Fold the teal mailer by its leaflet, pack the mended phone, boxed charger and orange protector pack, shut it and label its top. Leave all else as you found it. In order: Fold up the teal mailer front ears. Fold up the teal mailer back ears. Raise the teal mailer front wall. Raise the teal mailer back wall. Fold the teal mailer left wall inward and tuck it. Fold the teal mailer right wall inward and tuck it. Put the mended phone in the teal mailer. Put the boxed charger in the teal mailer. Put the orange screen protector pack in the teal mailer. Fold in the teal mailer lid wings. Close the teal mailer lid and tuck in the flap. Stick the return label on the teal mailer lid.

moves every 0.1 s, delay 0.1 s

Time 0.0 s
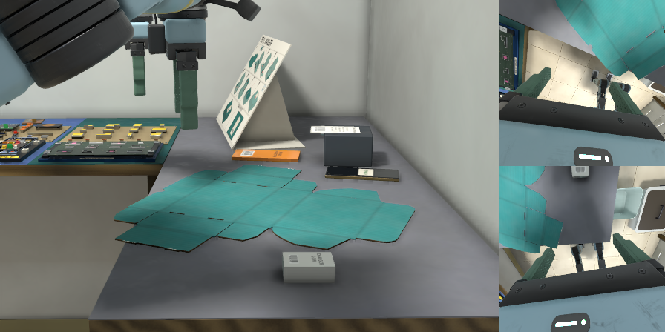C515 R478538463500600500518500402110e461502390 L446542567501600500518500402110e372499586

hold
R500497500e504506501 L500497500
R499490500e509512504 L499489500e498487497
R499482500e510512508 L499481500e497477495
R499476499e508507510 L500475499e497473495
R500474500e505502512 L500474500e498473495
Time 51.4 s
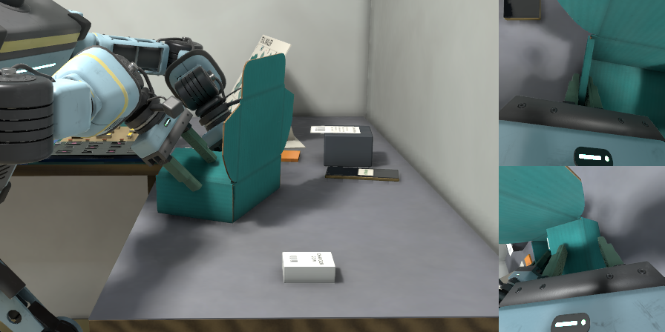C515 R481574524565574517467547418059e435531438 L504588574556581484460509409012e457536657

R506515506485502501500
R504515504486501504497
R502516501486500506500
R501516499486500507495
R500515497485500507500e510492524
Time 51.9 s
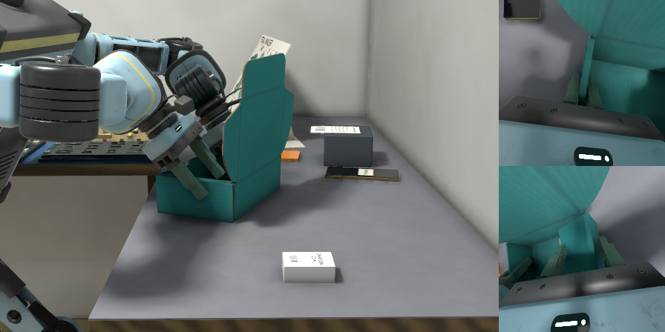C515 R483581527560580495463522410057e443530453 L504588574556581484460509409012e457536657

R499513496485500507491
R499510494485500507500
R498509492486500507490
R496507488485500507491
R495506486486500507490
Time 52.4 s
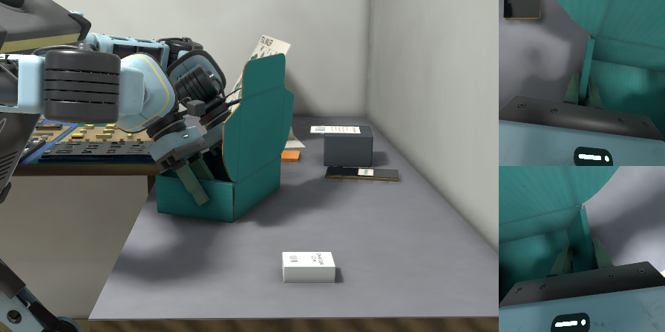C515 R482586524552581474462494408039e446527462 L504588574556581484460509409012e457536657

R497504489492500504493
R499503493497500502500
R499503494499501501497 L501511501509497497500
R499503494499501501467
hold
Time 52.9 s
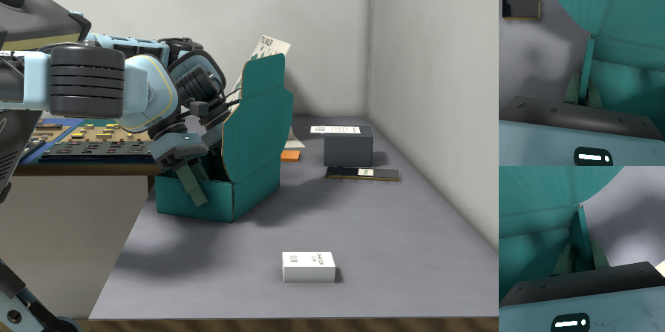C515 R481586522550581468463486408025e446526464 L504588574556581483460509409012e458536657

hold
hold
hold
R501505499
hold
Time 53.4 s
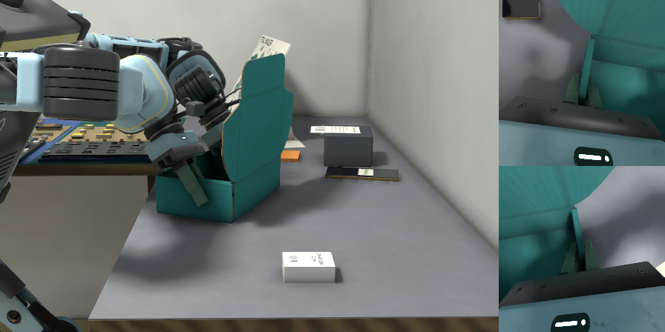C515 R480586521551581470464488408012e446526462 L504588574556581484460509409012e457536657

hold
R501507499494501504509
R501508499
R501511500
R501514500498501502509
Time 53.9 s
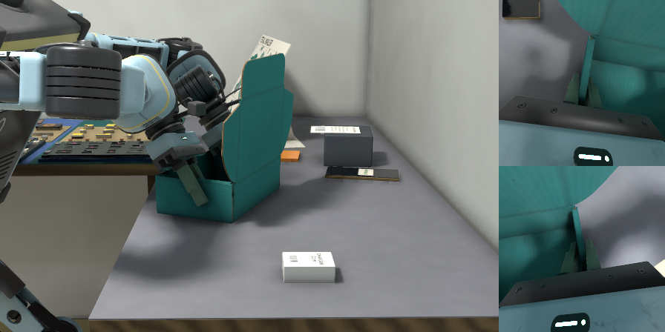C515 R480586521549580467463485408015e446526463 L504588574556581484460509409012e458537657

R501517500
R501520500499501501509
R501521500
R501519500499500502509e501505505
hold
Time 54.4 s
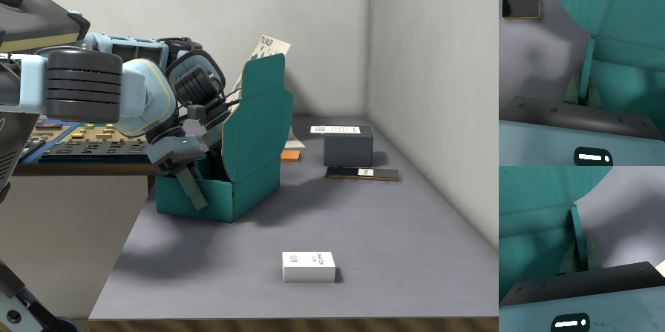C515 R480588521549580466463484409018e446527464 L504588574556581484460509409012e457537657

R502512501499500502509
hold
hold
R502505500500500500510 L501506500509498497510
R502497500500500500513 L500499500509497497520
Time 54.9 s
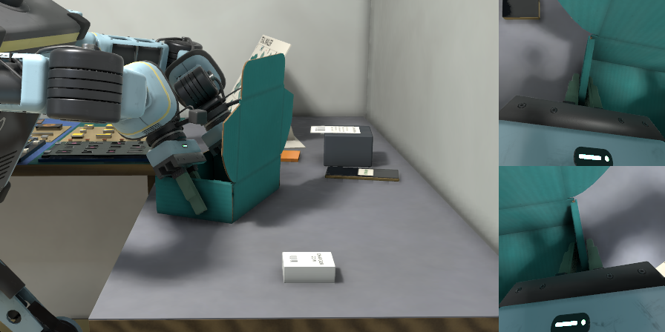C515 R480590521548581466464483408026e446527464 L504588574556581484460509409012e457536657

R502482499502501498500 L500486499506497498500
R499468500506501496509 L499470499500499500510
R491459501509498496500e493480479 L495460504495501503500
R485457498509494498507e490478473 L492457510494505505505
R478472484505484503500e482483458 L496469519500514506500
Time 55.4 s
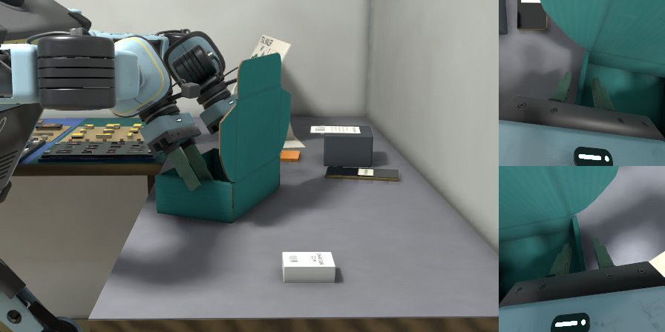C515 R477573520552582477467495406048e444519456 L502573575553582480458505409044e456530660

R475490470499475507508 L502486527507523506503
R486499463495471509500 L507496529510528506500
R499505463494470511507 L507502530512529506504
R513506466494469511500 L509502531513529505500
R523506468494469510507 L510502532513529505505
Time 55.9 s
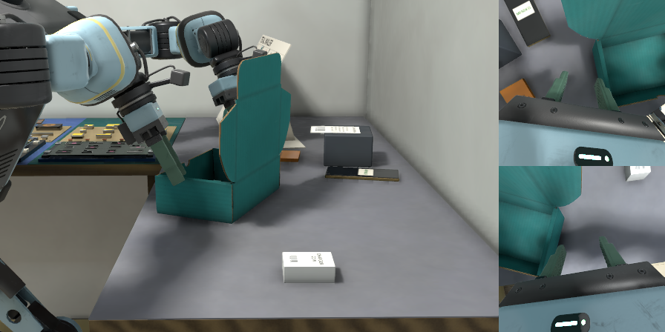C515 R472571504546589495513488402063e431517434 L504569589534590474423511437051e448525669

R531506469494470509500 L513502532513528506500
R536506470494471509507 L518501531512526506508
R537506470493471509500e500499500 L529501525510518506500
R537505470494470509507e505498506 L540502517508507505506e524496476
R537504470494470509500 L547502504505492504500e528495468
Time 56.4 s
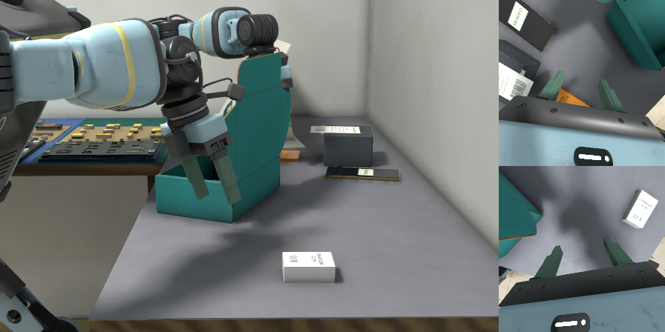C515 R490574488529595505565484426083e424518425 L515570604514597482403509476070e450524667

R538504468494469509507 L551500493501479501505e528496464
R537505469494470508500 L549501486499473500500e527498461
R536505471494472508500 L546502484498472499500e525499460
R532505473494475507506 L543502484498472499506e523500458
R528503476494478506500 L541501485498474499500e520499456
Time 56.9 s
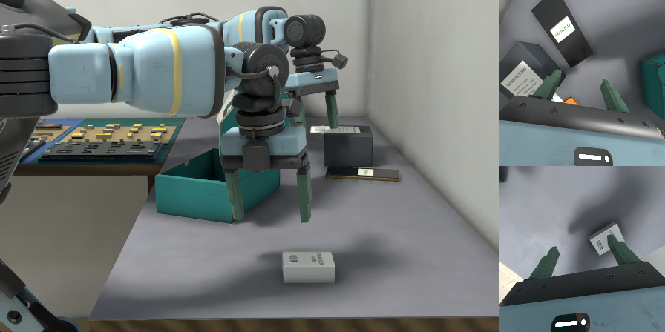C515 R510577472509599506596493472097e433520435 L540570600516598488420506441081e464523647

R524503479495480505500 L538502485498475499505e517499454
R518503485496485504500 L534505486498475499500
R512503489497490503500 L531508487497474499500
R507501493497493502500 L524511489497474498500
R503501497 L514515491498476497500
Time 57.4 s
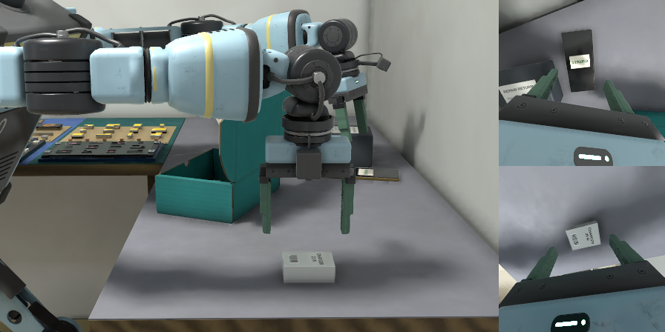C515 R520578463500600501600500500097e443522453 L559571593521597492455502411086e473523622

R501500500 L506515493498480498503
L501512496498486498500
L500507498499492499500
hold
L500501499
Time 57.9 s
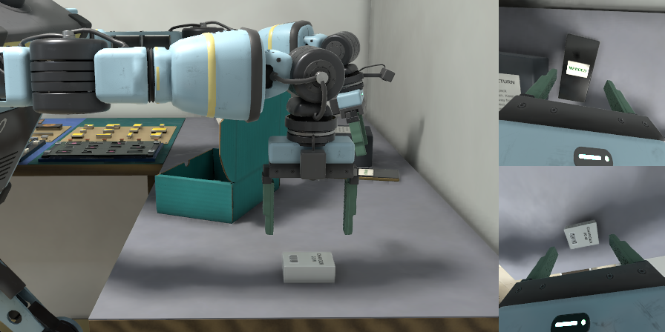C515 R520578463500600500600500502097e444522456 L561577591525597495481500402089e474526617

hold
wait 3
R498500500
hold
hold
hold
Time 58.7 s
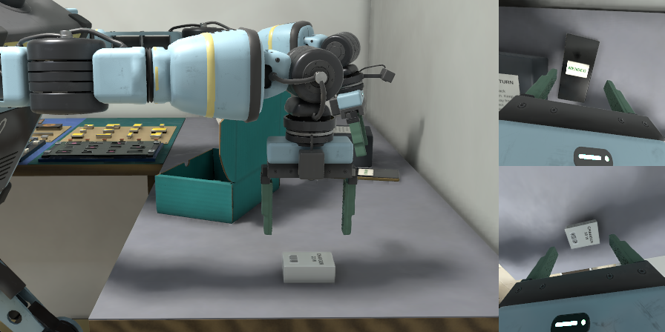C515 R520578463500600500600500501097e443522454 L561577591525597495481500402089e474526617

L501509502
L501519504500499500500
L501526504
L502525504
L501522502
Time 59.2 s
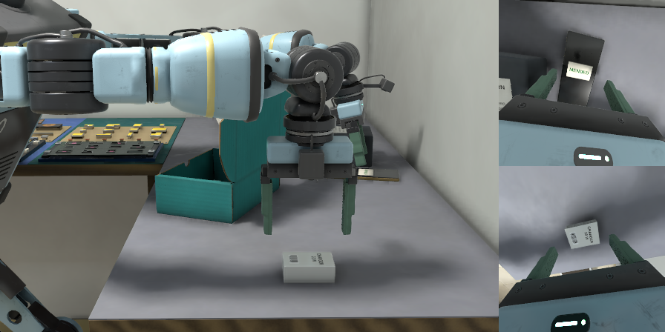C515 R520578463500600500600500501097e443522454 L562585593525597495482500402089e474531616

L500516500
L500508500
L500502500
hold
L500500500500499500497
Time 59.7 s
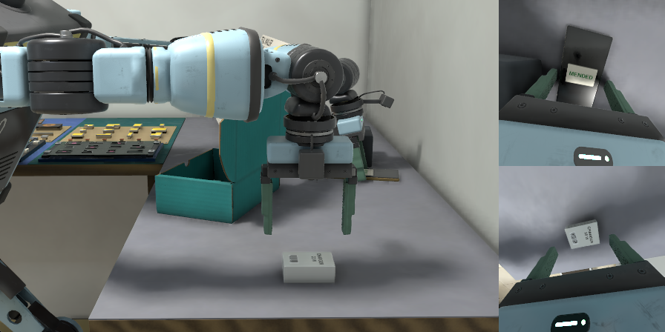C515 R520578463500600500600500501097e443522454 L562591593525597495482500402089e474534616

L500500501
L500500500500500500497
L500500500500500500497
L500500500500500500497
L500500500500500500497
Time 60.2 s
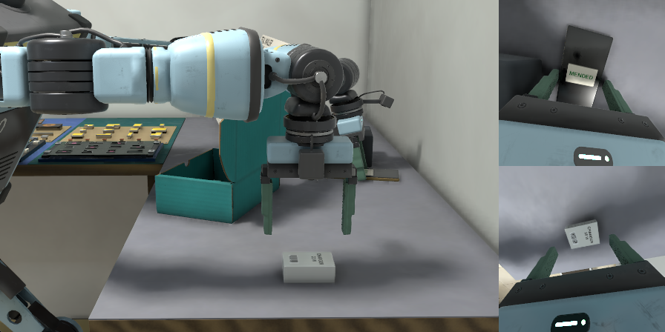C515 R520578463500600500600500501097e443522454 L562591593525597495483500402082e474534616

L500500500500500500497
L500500500500500500497
L500500500500500500497
L500500500500500500497
L500500500500500500497
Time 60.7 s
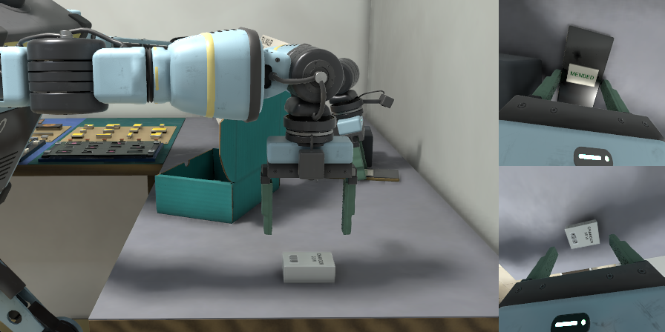C515 R520578463500600500600500501097e443522454 L562591593525597495482500402074e474534616

L500500500500500500497
hold
L500500500500500500497
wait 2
L499490499
L497480497500501500500e500486508
L489470498500505499500
L478467500500509499500
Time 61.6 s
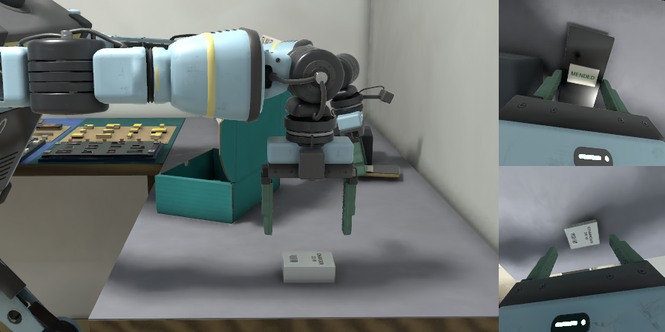C515 R520578463500600500600500501097e443522454 L561587592525597495482500402073e474531617

L469474506500514500500
L462483509500518500500
L457489511500521500500
L452489512500523500500e477496549
L450490513500523501500e474495545
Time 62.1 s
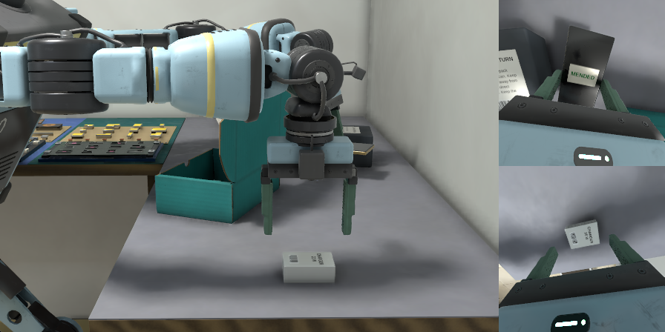C515 R520578463500600500600500501097e443522455 L544576595524596489456501410073e467526643

L449490513500524501500e473497541
L449490510499525501500e474498536
L448490505500527501500e475500531
L450490493500529500500e482499520
L455491479500530500500e492498508
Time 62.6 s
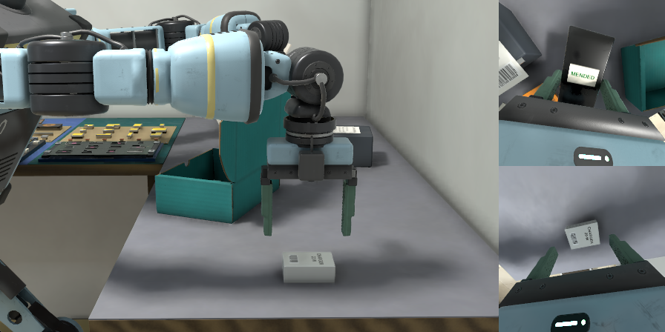C515 R520578463499600500600501501097e443523454 L516572600516597480421500439073e453525664

L463495467500529501500e505498494
L471498457500527501500e514499485
L477498452499526501500e520500477
L479498450500525501500e524500470
L480498451500523500500e523499468
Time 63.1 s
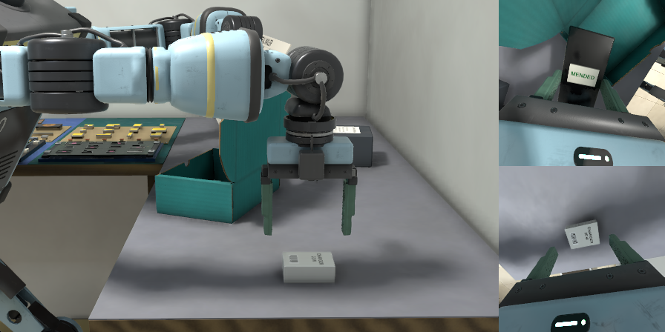C515 R520578463500600500600500501097e443522455 L496569579502597474400500491073e458524657

L480499451500523500500e522499465
L482498454499522500500e520500464
L483500459499520500500e517502466
L487499468499515500500e512500473
L492498478500510500500
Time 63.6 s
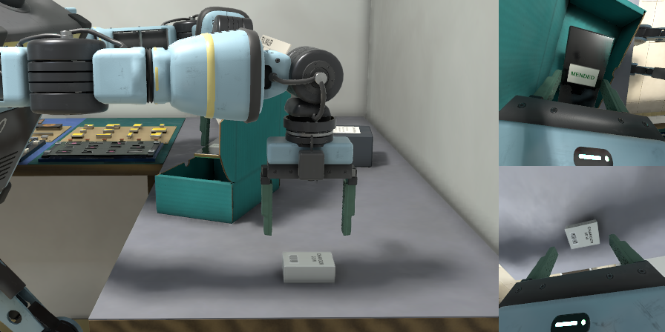C515 R520578463500600500600500501097e443522454 L487569554492597476405500531073e468524639

L495499489500506500500
hold
hold
hold
hold
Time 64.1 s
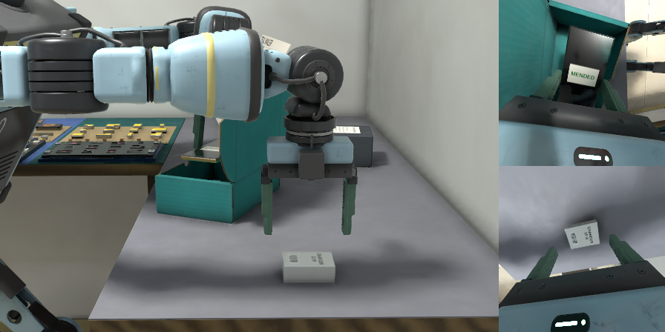C515 R520578463500600500600500501097e443522455 L485568550490597476408500538073e469524636

L500509500
L501520500
L501530501
L500535501
L500535501
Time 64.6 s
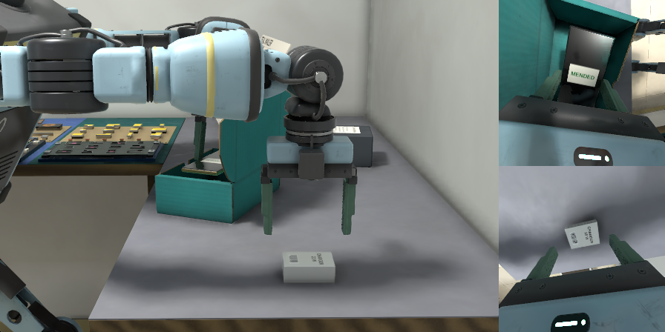C515 R520578463500600500600500501097e443522455 L485576550490597476407500538073e469528636

L500531501e499512501
L500522501
L500514500
L500506500
hold
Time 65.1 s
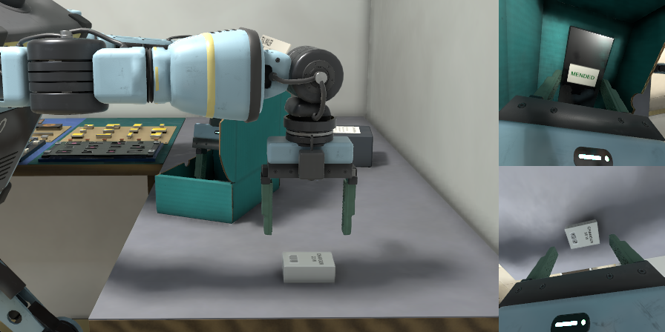C515 R520578463500600500600500501097e443522454 L486591551490597476407500538073e469534637

hold
L500501500
hold
L500502500
hold
hold
L500500500
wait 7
L500500500500500500513
hold
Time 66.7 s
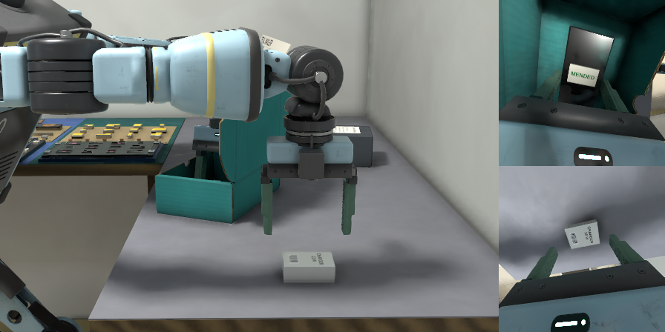C515 R520578463500600500600500501097e443522454 L485591550490597477407500538073e469535636

hold
hold
L500498500
L500491500
L500481500
L500470500
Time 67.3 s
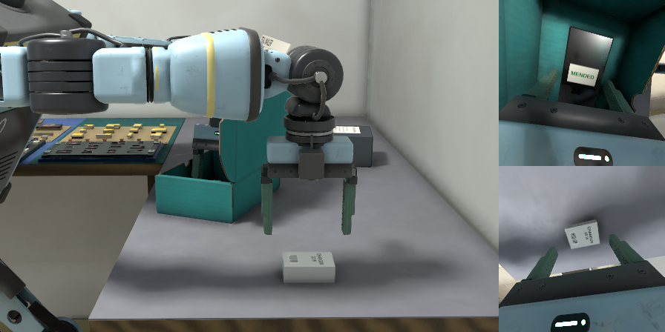C515 R520578463500600500600500501097e443522454 L485589550490597476407500538086e469533637

L501463502500501500500
L504462510500505499500
L506469522501509499500
L510482536502516498500e491488521
L514494546503521496503
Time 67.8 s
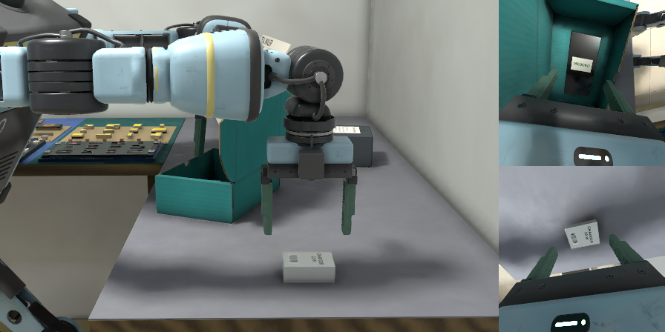C515 R520578463500600500600500501097e443522454 L487572555490597477410501544086e468526640

L515499551503523496500
L515501551503523496500
L515501550503523496500
L515502550503523496500e484498524
L515504551503523496500e484498522
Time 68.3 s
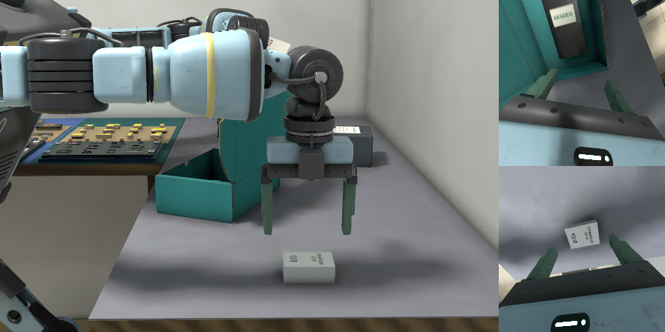C515 R520578463500600500600500501097e443522454 L495571584490599487439504579089e459525656

L515506551503523496503e482500523
L515507549502523495500
L515509549503523495503
L515509550503523496500
L514510549503523496500
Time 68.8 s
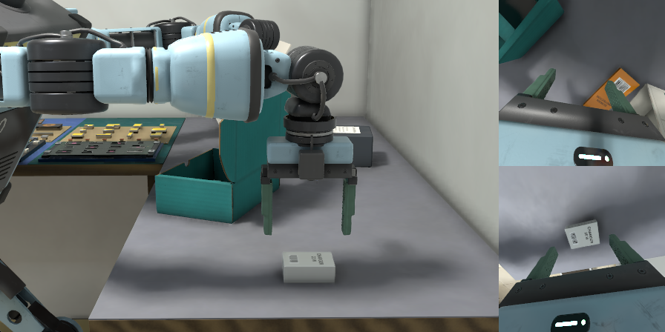C515 R520578463500600500600500501097e443522454 L502574609494600494474504597093e451526665

L513509544502521496500
L511507537502518497500
L508505526502513498500
L505503516501508498500
L503502508e498496502
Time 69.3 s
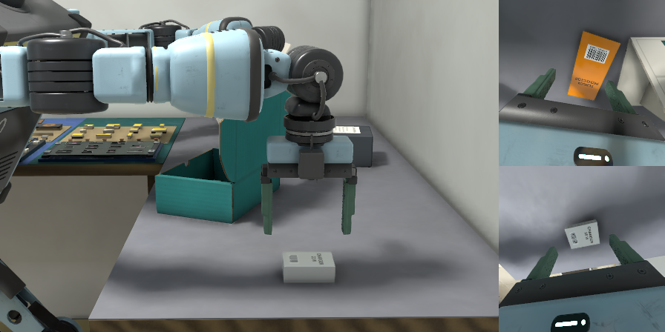C515 R520578463500600500600500501097e443522454 L508578631499600500511501599093e444528672

hold
hold
hold
R500509499
R501519498500500500497
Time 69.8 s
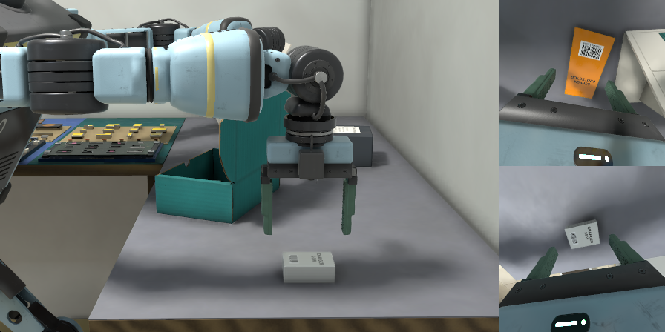C515 R520578463500600500600500501097e443523454 L509579632500600500512500599093e443527672

R501526497
R501526498
R501522499500501499497
R501515499
R500508499500500500497
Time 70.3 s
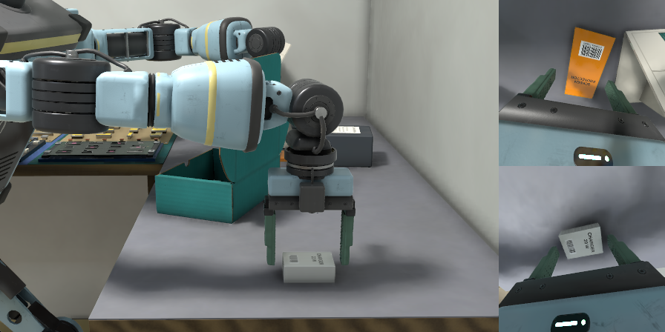C515 R520590462500600500600500501091e444529455 L509579632500600500512500599093e443527672

hold
R500500501500500500497
hold
R500500500500500500497
hold
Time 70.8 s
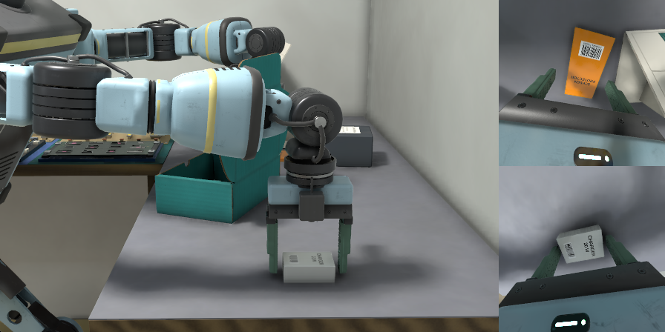C515 R520592462500600500600500501085e444530455 L509579632500600500512500599093e443527672

R500500500500500500497
hold
R500500500500500500497
hold
R500500500500500500497
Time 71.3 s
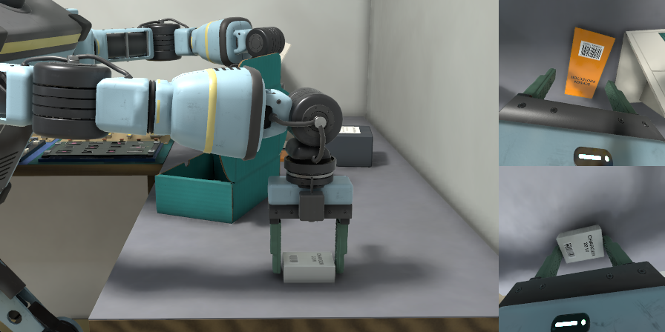C515 R520592462500600500600500501076e444530455 L509579632500600500512500599093e443527672

hold
R500500500500500500497
hold
R500500500500500500497
hold
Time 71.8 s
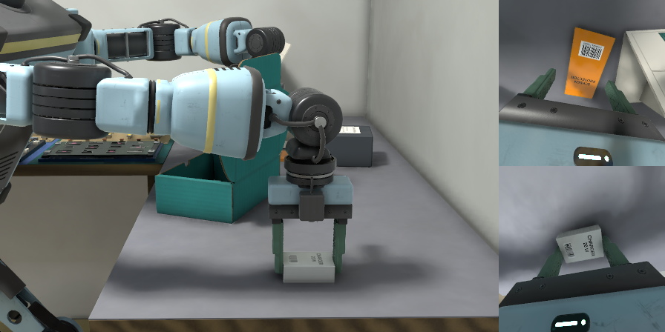C515 R520592462500600500600500501069e444530455 L509579632500600500512500599093e443527672

hold
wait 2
R500489500
R498478500
R490470504500501500500
R479471509500502500500e487480469
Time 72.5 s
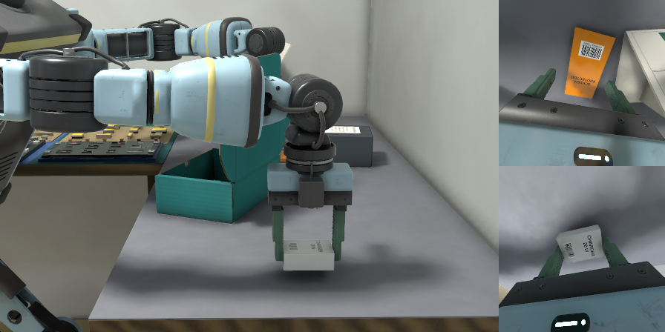C515 R520586462500600500600500500068e443527454 L509579632500600500512500599093e443527672

R470477512500503500500e480480463
R463487514500503501500e479487465
R458493517501503501500e478491467
R453493520501504501500
R449492521500505501500
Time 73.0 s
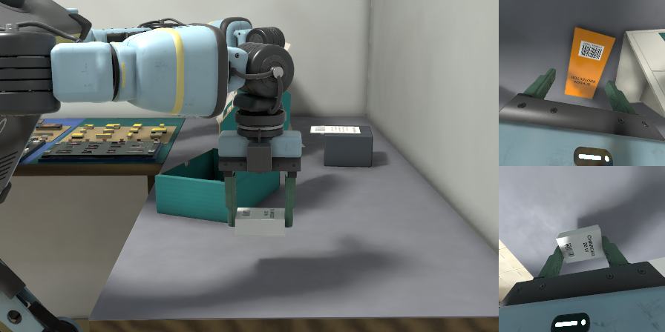C515 R501577469501600500600499495068e433519436 L509579632500600500512500599093e443526672

R447492521500505501500
R448492522501505501500e480493480
R449492522501505501500e483492484
R452492526500505501500e489494490
R458494534500505501500e499495500
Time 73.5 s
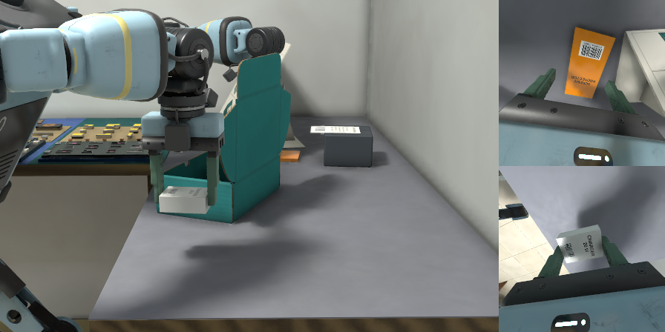C515 R473572481500600500599500486068e422515424 L508579632500600500512500599093e443526672

R471493543500506500500e511492512
R489496550500506501500e525493527
R506497554500506501500e533494539 L500500500
R517497555501505500500e533495544
R521499553501505500500e531498548
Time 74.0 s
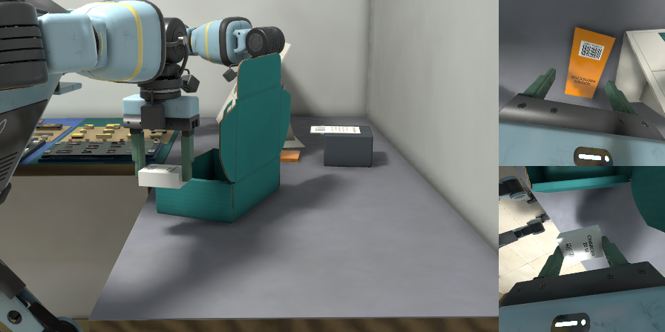C515 R466569505500600499597500475068e430512433 L509579632500600500512500599093e443527672

R522499551500505500500e527498549
R523500551500504500500e523499550
R523500552501504500500e520500553
R522499551501504500500
R521499547500504499500
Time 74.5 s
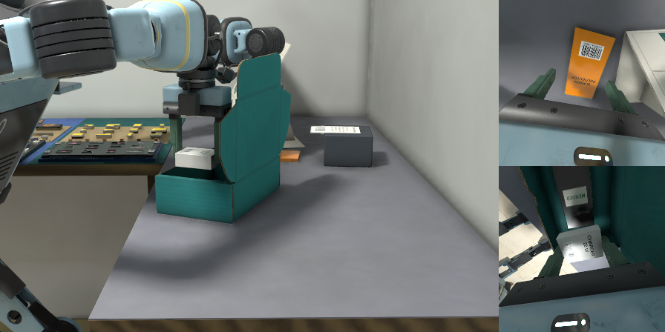C515 R477569533499600500594501467068e444511461 L509579632500600500512500599093e443527672

R518499540500504499500
R513500529
R509500517501502499500
R504500507
hold
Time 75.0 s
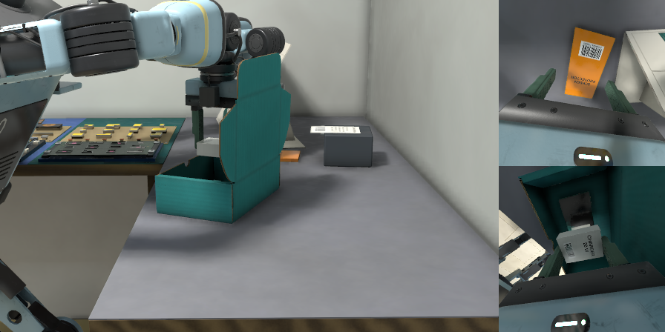C515 R484569550500600500593500462068e448513481 L509579632500600500512500599093e443526672

hold
hold
R501508500
R501518500
R500529499e502512500
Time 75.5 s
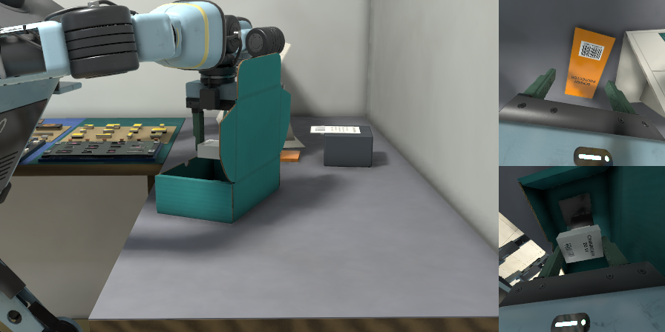C515 R485571550500600500593500462068e448514482 L508579632500600500512500599093e443526672

R500534499e502513501
R500532500
R500527500
R500520500
R500513500
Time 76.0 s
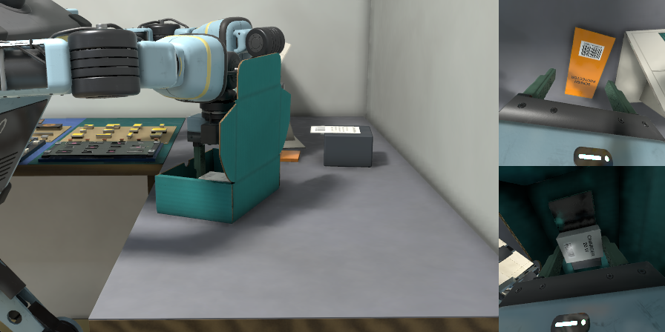C515 R484587550500600501593500462068e449521482 L509579632500600500512500599093e443527672

R500506500
hold
hold
R500500500
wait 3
R500500500500500500513
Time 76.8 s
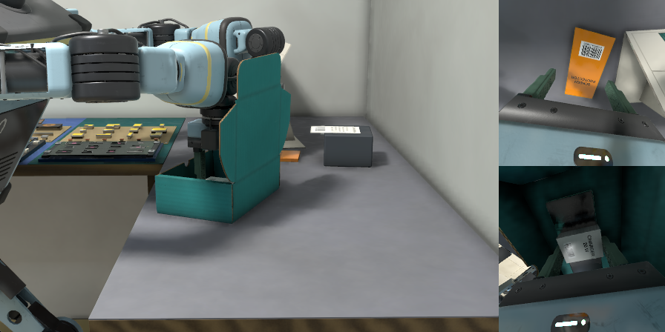C515 R485589550500600501593500462068e449523482 L508579632500600500512500599093e443527672

hold
hold
hold
hold
R500493500
R500483500
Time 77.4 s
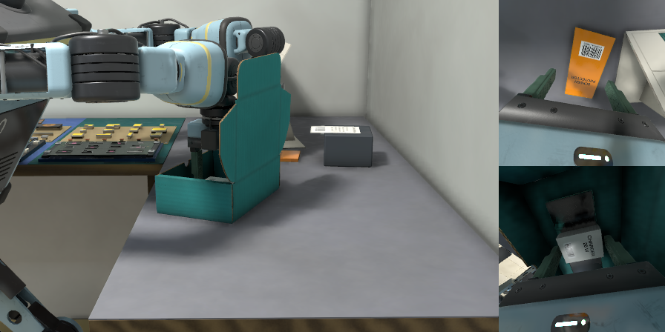C515 R485588550500600501593500462081e449523482 L509579632500600500512500599093e443527672

R500470499
R499460497500500500497
R495462485504500499500e495479473
R491471470510500497497e491485446
R488479458514500495500
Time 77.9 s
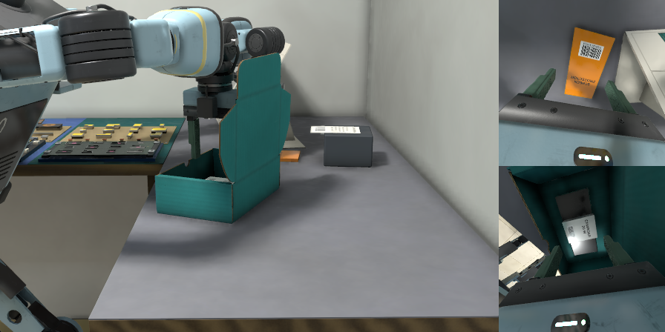C515 R483571546502600505593500462076e448515477 L509579633500600500512500599093e443526672

R485485453515500495497
R485486453515500495500
R485487453515500494497e463510430
R485486452516500494500e456511434
R486486452516500495497e451514440
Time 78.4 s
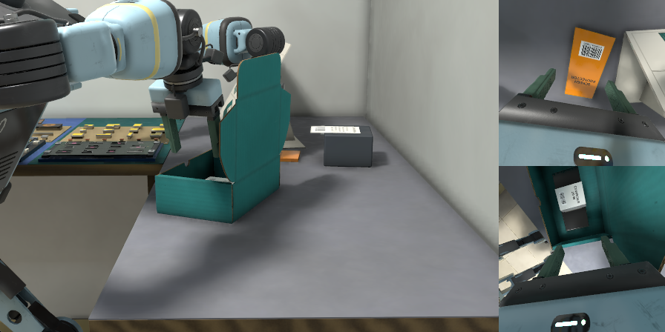C515 R476563521513594532593500462070e435516438 L509579632500600500512500599093e443526672

R493486454517500495500e451518450
R502485458517500494497e454517461
R516488470516500494500
R530491484515500494497
R531496494511501496500
